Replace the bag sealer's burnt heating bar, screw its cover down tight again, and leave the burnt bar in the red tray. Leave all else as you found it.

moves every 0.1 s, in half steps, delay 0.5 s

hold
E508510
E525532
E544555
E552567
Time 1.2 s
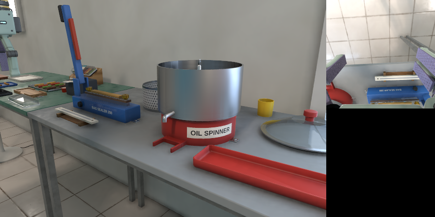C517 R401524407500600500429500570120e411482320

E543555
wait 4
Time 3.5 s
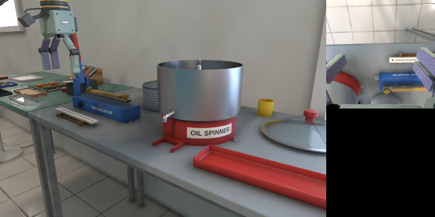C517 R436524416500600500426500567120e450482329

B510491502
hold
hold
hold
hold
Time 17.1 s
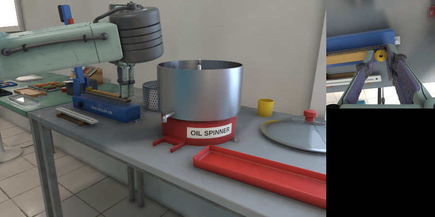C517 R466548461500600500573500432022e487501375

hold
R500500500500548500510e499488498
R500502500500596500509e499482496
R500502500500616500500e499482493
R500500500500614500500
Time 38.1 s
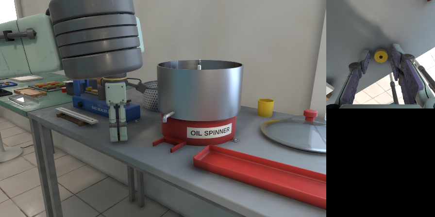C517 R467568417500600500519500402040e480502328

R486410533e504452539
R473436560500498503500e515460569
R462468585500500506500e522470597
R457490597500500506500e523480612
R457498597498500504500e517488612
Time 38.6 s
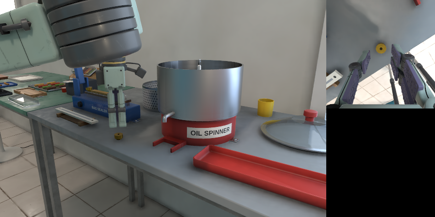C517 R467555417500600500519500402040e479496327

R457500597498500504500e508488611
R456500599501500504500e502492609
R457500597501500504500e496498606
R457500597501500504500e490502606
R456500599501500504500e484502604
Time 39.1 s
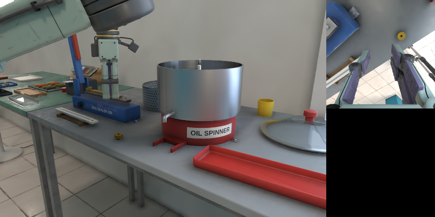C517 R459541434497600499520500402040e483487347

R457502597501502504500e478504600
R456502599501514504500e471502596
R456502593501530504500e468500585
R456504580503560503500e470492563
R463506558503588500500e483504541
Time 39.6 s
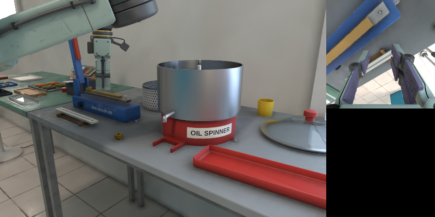C517 R447541460493600498520499402040e483485377

R470506542503604500500
R474506531501608502500
R475508524500606500500e490496513
R476506521500602500500e490502516
R480506520500594500500e493512519
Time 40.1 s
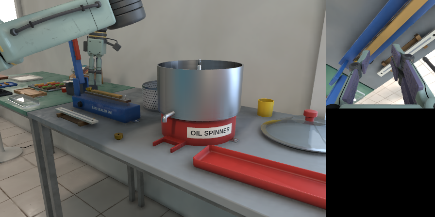C517 R436542485489599500497499400040e475485401

R483504517500584500500e490504519
R486502512500562500500
R491502508502540499500
R497502503502520499500
hold
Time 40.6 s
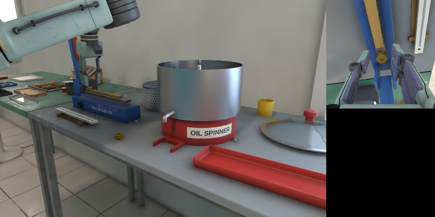C517 R428543493494599509417500445040e472485407

R500500500
hold
R500500500500500500493
R498508501
R497516503
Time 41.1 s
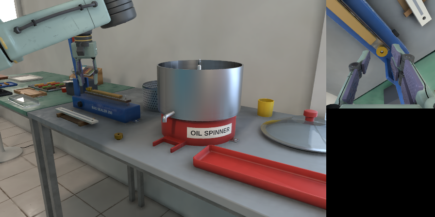C517 R425544496499599511400500492040e470484410

R497520503
R498516501
hold
R499502498
R499500498498500501467
R500500500
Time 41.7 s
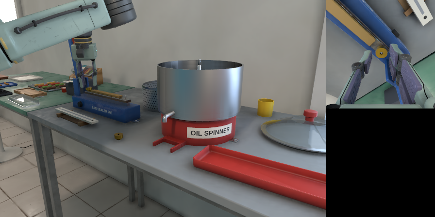C517 R425546497500599511400500492033e470485411

hold
hold
hold
hold
hold
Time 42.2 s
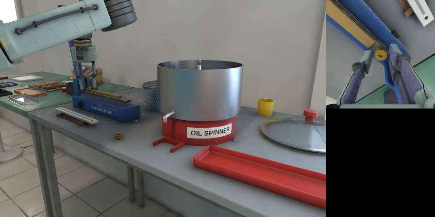C517 R424548496499599511400500492030e470486411

hold
R500500500500452500500e506510498
R501500502500406500500
R501500502501386502500e510534502
R501500502501384502500
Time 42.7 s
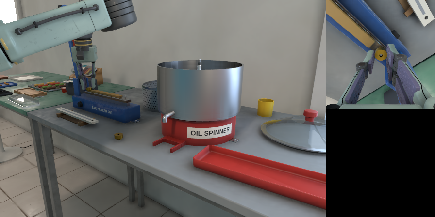C517 R425548497499599511400500492022e470486411

R501500502500384500500e499532514
R500500503502384499500
R500500503502384499500e490522522
R500500503502392499500
R500500500503432500500
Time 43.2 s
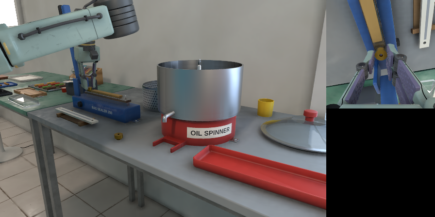C517 R425548497492599508425499434022e472491412

R500500500501482502510
R502500499500544500509e507490489
R502500499500590500500
R500502497502610499500e512472474
R500500497500616500500
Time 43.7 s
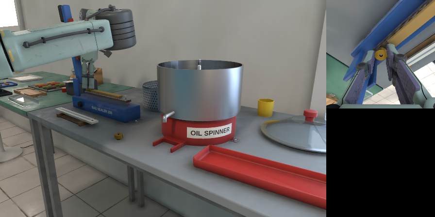C517 R425548497489599498515499401022e470498417

R499498498500618500500e503466482
R499500498500614500500
R497500500500616500500e492462494
R497500500500608500469
R499498498500572500500
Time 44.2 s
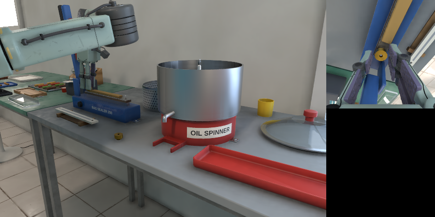C517 R425548497490599505456500410031e471496414

R499500498501526502500
R501500502498462501500e504510499
R501500502498410501500
R501500502500386500500e510534502
R501500502501384502500
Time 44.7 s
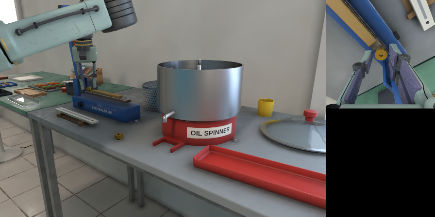C517 R424548497499599511401500490030e470487411

R501500502500382500500e500532513
R500500503502378499500
R500500503502378499500e490522522
R500500503503390500500
R500500500503430500500
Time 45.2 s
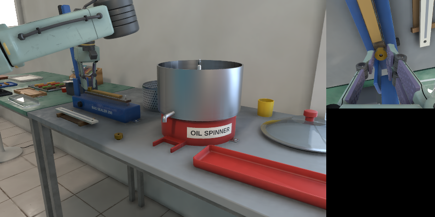C517 R425548497493599508422500437022e472491412

R500500500502480499510
R500500500500542500509e507488486
R500502497500590500500
R500502497500612500500e513476473
R502500499503614500500
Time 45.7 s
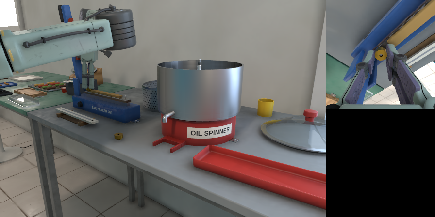C517 R425548497488599498515500401022e470498417

R499498498500616500500e504468480
R499498498500616500500
R497500500500616500500e492462494
R499502498500610500469
R499500498498574501500
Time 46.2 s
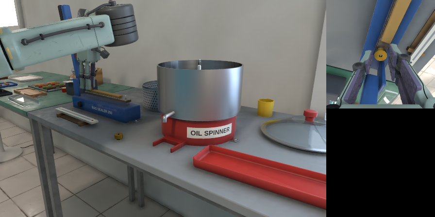C517 R425548497490599505456500410031e471496414

R500498500500526503500e497492500
R501498502500460500500
R501498502502408499500e510526499
R501498502500386500500
R501498502501382502500e505534509
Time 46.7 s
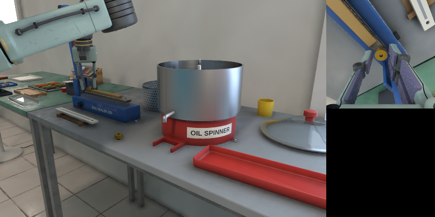C517 R424548496499599511401500490028e470487411

R501498502501382502500
R500498503500382500500e494528518
R500498503502382499500
R500500503502388499500e487518525
R500500503501430502500
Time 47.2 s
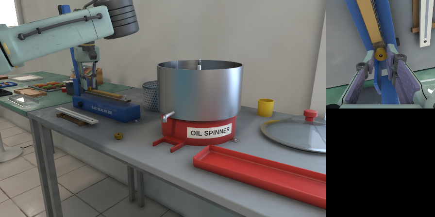C517 R425548497493599508423500436022e472491412

hold
R500500500
R500500500502500499500
R500500500502508499510
R500500500500548500509e507492489
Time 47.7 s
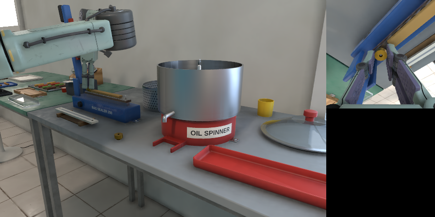C517 R425548497489599498515499401022e470498417

R500500500500590500500e512480477
R500500497500612500500
R500498497500616500500e509472477
R499500498500616500500
R499500498500616500500e498464486
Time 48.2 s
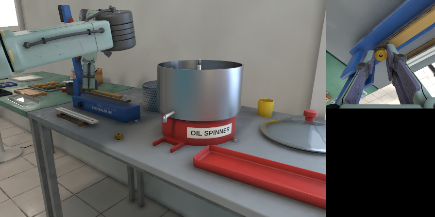C517 R425548497489599498514500401024e470499417

R499500498500616500500
R499500498500610500469e489462496
R499500498500572500500
R500500500500524500500
R501500502498462501500
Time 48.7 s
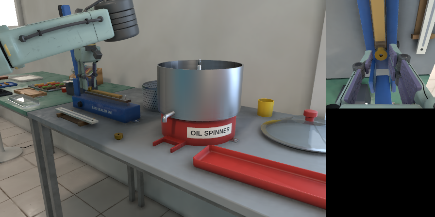C517 R425548497493599509423500436031e472493412

R503500503498410501500e511530501
R503500503501386502500
R503500503503378500500e507536508
R503500503500380500500
R501500504502380499500e494528518
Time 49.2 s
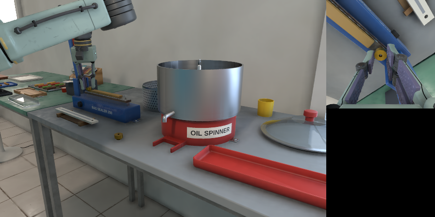C517 R424548496499599511400500491023e470485411

R501500504503380500500
R501500504501390502500e488520523
R500500503501428502500
R500500503503478500510
R501500502502542499508
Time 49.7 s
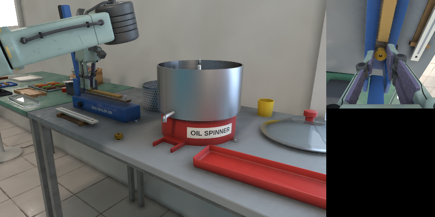C517 R425548497490599504457499410022e472494413

R500500500500590500500e511486480
R500500497500612500500e512474474
R500500497500616500500
R499500498500618500500e504468480
R499500498500616500500
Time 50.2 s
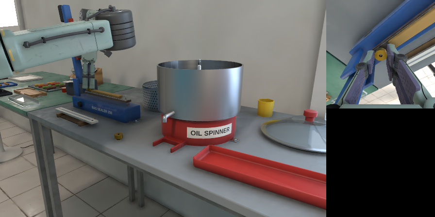C517 R425548497489599498514500401025e469498417

R499498498500616500500e495462488
R499500498501610502469
R499500498500572500500e492474499
R500500500500526500500
R501498502500462500500
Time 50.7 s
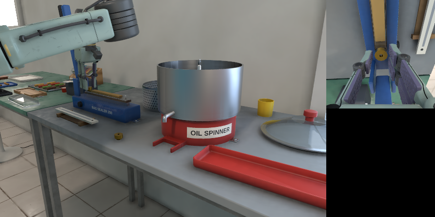C517 R425548497493599509423500436031e472493412

R501500502498410501500e510530499
R501500502500384500500
R501500502500380500500e505536509
R501500502500380500500
R501500502500382500500e496528517
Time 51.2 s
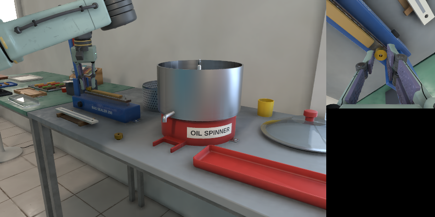C517 R424548497499599512400500492023e470485411

R503500503501382502500
R501500502501388502500e488518523
R501500502502430499500
R501500502502482499510
R501500502502542499509
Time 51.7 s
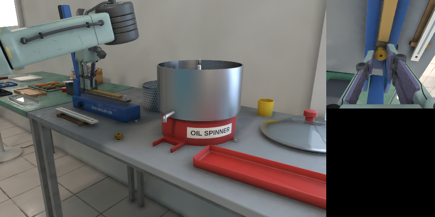C517 R425548497490599505457500410022e471495413

R503500500500590500500e511486480
R500500497500612500500
R500498497500616500500e509470477
R499500498500618500500
R499500498500616500500e498462486
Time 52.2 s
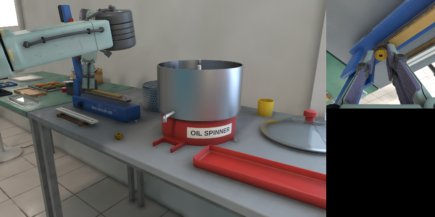C517 R425548497488599498514500401025e470498417

R496500498500618500500
R496498498500610500469e487462498
R497500500500572500500
R500500500498524501500
R503500500498462501500e507512496
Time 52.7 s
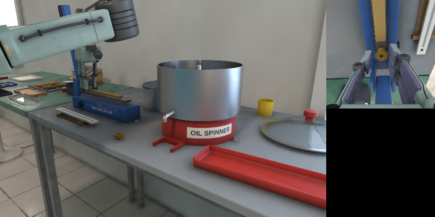C517 R425548497493599509423500436031e472493412

R501500502501410502500
R501500502501384502500e511534501
R501500502500380500500
R501500502500380500500e499534517
R501500502502382499500
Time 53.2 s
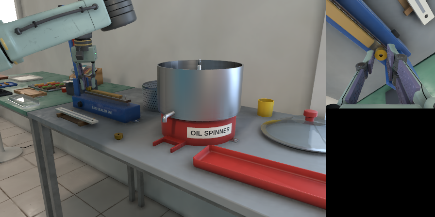C517 R424548497499599511400500492023e470486411

R501500502502384499500e491524521
R501500502500390500500
R501500502500430500500
hold
hold
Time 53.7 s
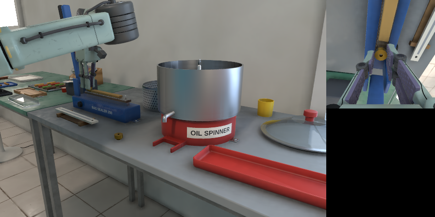C517 R425548497489599504458499409022e471494413

hold
R503500500502548499510e508486485
R502500499502596499509e513476475
R500500497500616500500
R499500498500618500500e507472478
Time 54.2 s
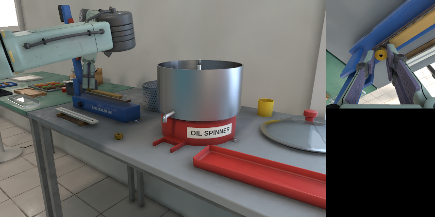C517 R425548497489599497520500402022e469499418

R499502498500618500500
R499500498500616500500e498464486
R499500498501614502500
R499500498501612502469e489460496
R499500498498574501500
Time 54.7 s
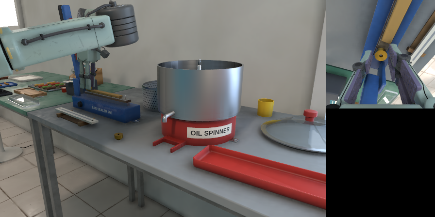C517 R425548497490599505456500410031e471496414

R497498500498524501500
R500500500500462500500
R501500502500410500500e510530502
R501500502500386500500
R501500502500380500500e505534509
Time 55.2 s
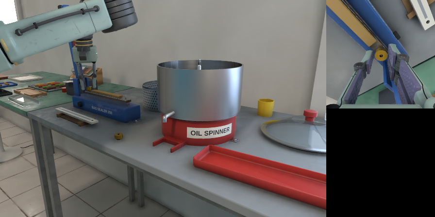C517 R425548497499599512400500490025e471487411

R501500502501380502500
R501500502501380502500e496528517
R500500503500380500500
R500500503500390500500e487520525
R501500502500428500500
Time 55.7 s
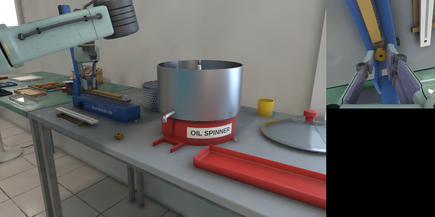C517 R425548497493599509423500436022e471491412

R501500502500480500510
R500500500502542499509e505490490
R502500499500590500500
R500500497500612500500e510476478
R500500497500614500500
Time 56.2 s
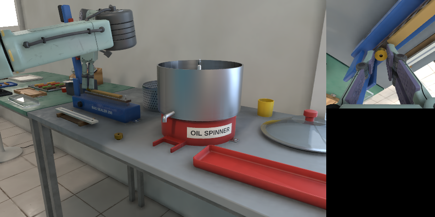C517 R425548497488599498515500401022e470498417

R499500498500614500500e504468480
R499500498500616500500
R499498498500616500500e493462492
R497500500500608500469
R499498498500572500500e490474501
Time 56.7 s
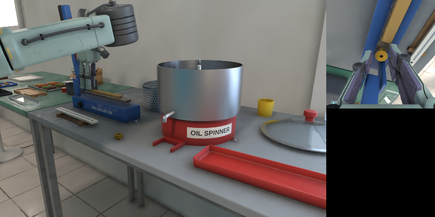C517 R425548497490599505455500411031e471496414

R499500498500524503500
R501500502500462503500
R501500502500410500500e510528499
R501500502500386500500
R501500502500382500500e505534509
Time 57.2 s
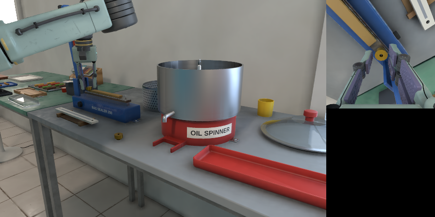C517 R424548497499599511401500489028e470487411

R501500502500380500500
R501500502502384499500e494526518
R501500502503382500500
R501500502501388502500e490518519
R501500502500430500500
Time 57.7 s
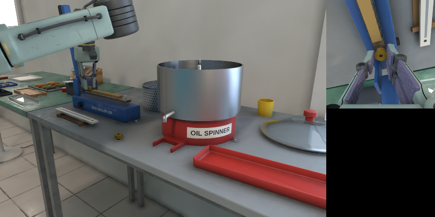C517 R425548497492599508423499436022e472491412

R501500502502480499510
R500500500502542499509
R502500499500590500500e511484480
R500500497500612500500
R500500497500616500500e509472477
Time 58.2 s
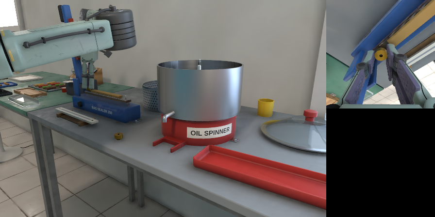C517 R425548497488599498515500401022e470498417

R499500498500616500500
R499500498500616500500e497464490
R497500500498616501500
R499500498498608501469e489462496
R499500498500576500500
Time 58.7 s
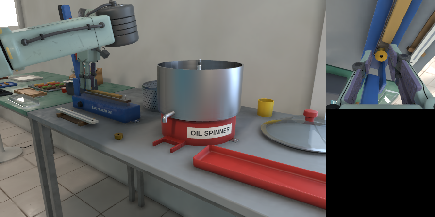C517 R425548497490599505456500410031e471496414

R499498498500526500500
R500500500500460500500
R501500502500410500500e510530502
R501500502500386500500
R501500502500382500500e505534509
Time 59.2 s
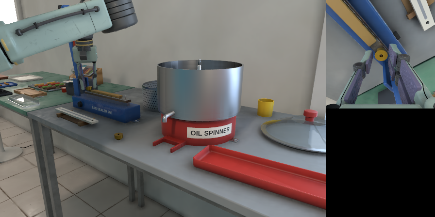C517 R425548497499599511401500489027e470487411

R501500502500380500500
R500500503500382500500e494528518
R500500503501382502500
R500500503501390502500e490518519
R501500502500428500500
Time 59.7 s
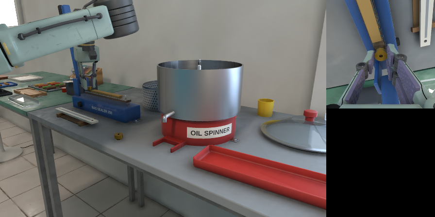C517 R425548497493599508423500436022e472491412

R501500502500472500500
hold
hold
R500500500502548499510
R500500500502596499509e511484480
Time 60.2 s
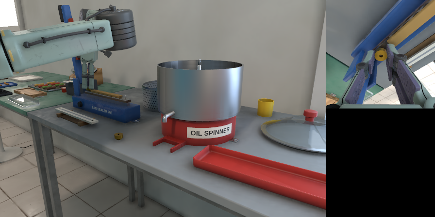C517 R425548497488599498515500401022e470498417

R500500500500616500500
R500500497498618501500e507470478
R500500497500618500500
R500498497500618500500e498462486
R497500500500616500500
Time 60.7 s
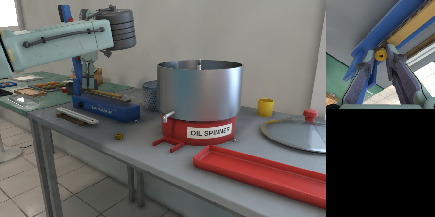C517 R425548497489599500498500400024e470498417

R497500500498608501469e489464499
R499500498498574501500
R499500498500526500500
R500500500500462500500
R501500502500408500500e511530498
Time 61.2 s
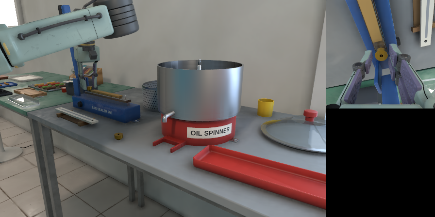C517 R425548497495599510411500454031e472491411

R501500502500384500500
R501500502500382500500e505534509
R501500502500384500500
R500500503501384502500e496528517
R500500503501380502500
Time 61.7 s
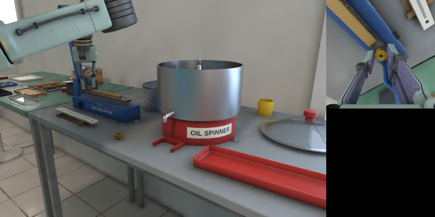C517 R425548497497599511403500474023e470487411

R500500503500388500500e487516522
R500500503502428499500
R501500502502480499510
R501500502500544500509
R502502499500590500500e511484480
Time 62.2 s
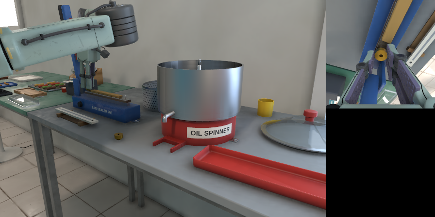C517 R425548497488599502477500403022e471496414

R500500497500612500500
R500498497500618500500e510472475
R499500498500618500500
R499500498500618500500e498464486
R499502498500618500500
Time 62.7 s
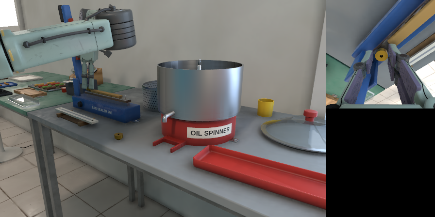C517 R425548498488599500497500400031e470498417

R499500498500610500469e489462496
R497500500500572500500
R497500500500524500500
R500500500500460500500
R503500500498410501500e511530498
